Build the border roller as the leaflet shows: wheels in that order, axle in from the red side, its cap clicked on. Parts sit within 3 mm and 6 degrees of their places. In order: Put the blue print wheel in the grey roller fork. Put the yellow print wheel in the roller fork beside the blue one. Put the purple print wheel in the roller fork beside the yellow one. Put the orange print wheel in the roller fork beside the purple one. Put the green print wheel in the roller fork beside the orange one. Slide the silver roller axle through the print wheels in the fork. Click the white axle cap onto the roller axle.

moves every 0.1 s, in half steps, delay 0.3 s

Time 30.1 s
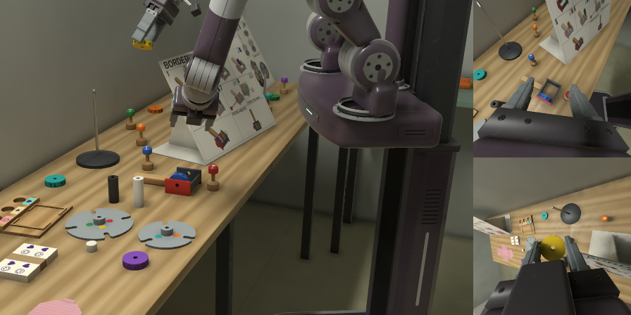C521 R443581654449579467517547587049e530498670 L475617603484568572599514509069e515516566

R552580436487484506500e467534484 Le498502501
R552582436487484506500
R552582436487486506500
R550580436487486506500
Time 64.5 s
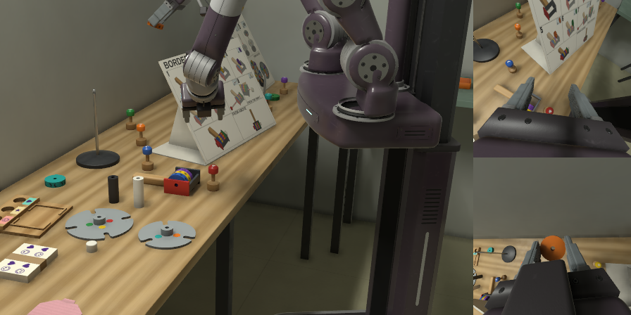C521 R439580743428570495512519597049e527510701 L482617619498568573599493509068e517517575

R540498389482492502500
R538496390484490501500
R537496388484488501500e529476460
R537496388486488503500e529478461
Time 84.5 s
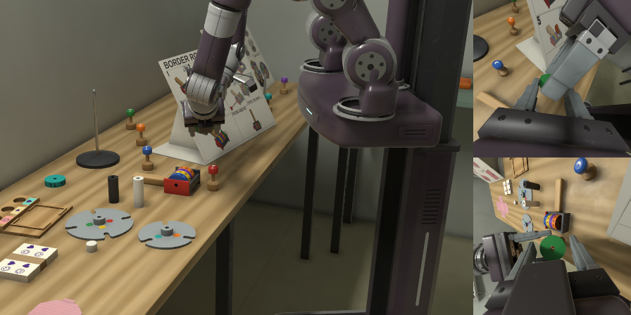C521 R481626629470570435498568574068e514519667 L482629629498567574599492510049e511527581

R511470545502506499496 L498510482491504503500
R526470563508508497500 L491506480482508504500
R537476578511512496497 L487500481474512505500
R550482589511516496500 L483494482468514505500
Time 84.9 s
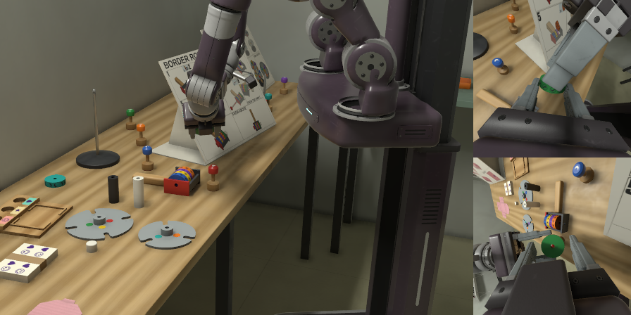C521 R481623633469570436499567574067e517515671 L482631627498569573599493509049e510528581

R555484593513518494497 L479490482466516505500
R556486595514518493500 L477490483466516505500
R556486595514518493497 L479494482466516505500
R558486594514518493500 L483504482465516508500
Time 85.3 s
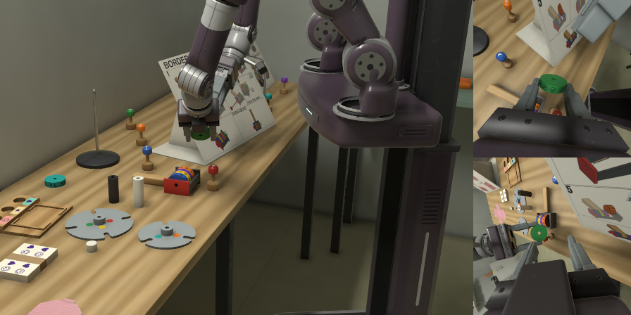C521 R489618651465575444508562578058e529508679 L479631623502581558600497501049e512523584

R558486594514518493497 L486512484465516508500
R559488596514518493500 L489520487464516506500
R557488597514518493497e553484505 L492526488464514506500
R557488597516518492500 L492528488467514507500
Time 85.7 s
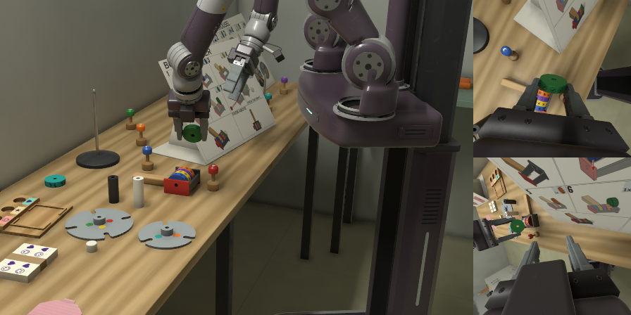C521 R501615671462581456522554581052e541502685 L475631619503593536599501489049e512521589

R559486596516518492497 L494526487468514507500
R559486596516518492500 L494520489474512505500
R557488597514518493497 L497514492482508504500
R553492600514520493500 L500506494491504503500
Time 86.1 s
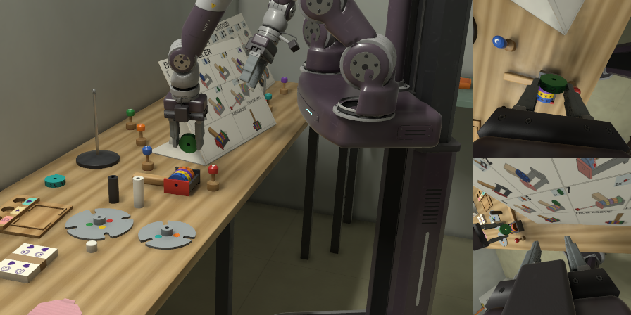C521 R512613689460586468533546583049e550500686 L473636617502599515598501480049e511524594

R545496601514518493500 L501502496496502501500
R533506603516518490500
R522514607516520490500
R513520612516520492500 L502498499
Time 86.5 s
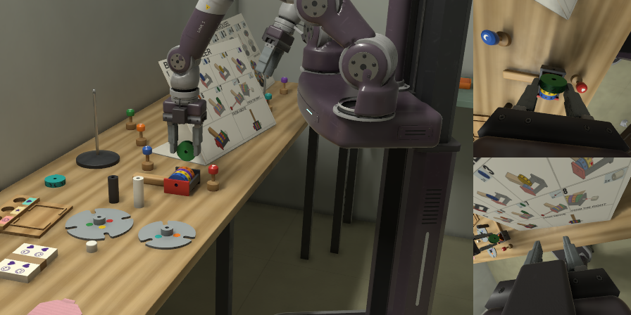C521 R525611712460590484547535581043e556498690 L471640616500600501597501474049e510527599

R509524613517520494496
R509524611515518495500
R509524613515520495500
R507524614516520492500
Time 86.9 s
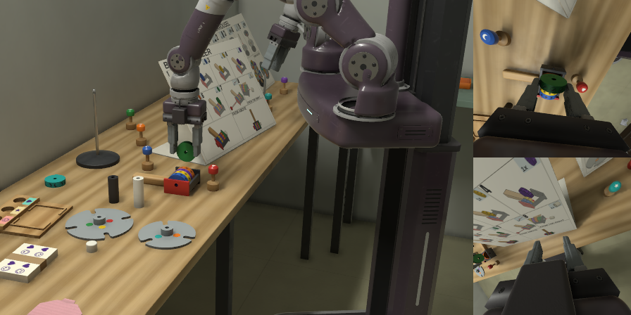C521 R529614735464593498560524577043e556503702 L471640616500600501596500474049e510527599

R507524612516520492500
R507522612517518494500
R509520611517518494497
R509520607515518495500
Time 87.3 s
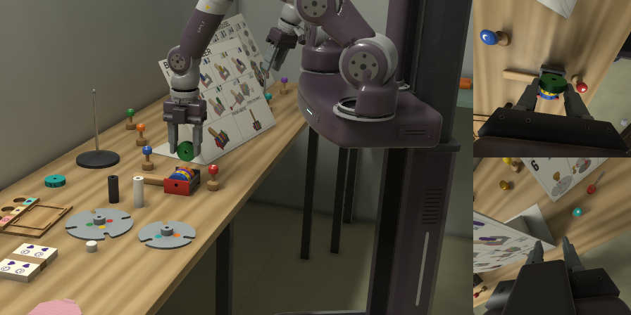C521 R530619756468594510569516570039e555508711 L472640616500600501596500474049e510527599

R507520599515518495500
R504514579514514497500
R504508554510510499500
R503502528506506498500
